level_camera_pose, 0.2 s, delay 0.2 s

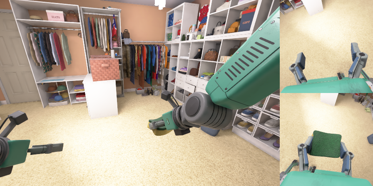R 83 270 386, -31 65 70, 91 0 41, 71. L -316 290 283, -5 65 76, 100 0 7, 116. Base. Head -14 20. Camera 420, 0 35 94, 100 0 0
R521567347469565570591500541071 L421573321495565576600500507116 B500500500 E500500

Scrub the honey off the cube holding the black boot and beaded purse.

R521567346469564570591500541070 L421572320495565576600500507116 B510499495
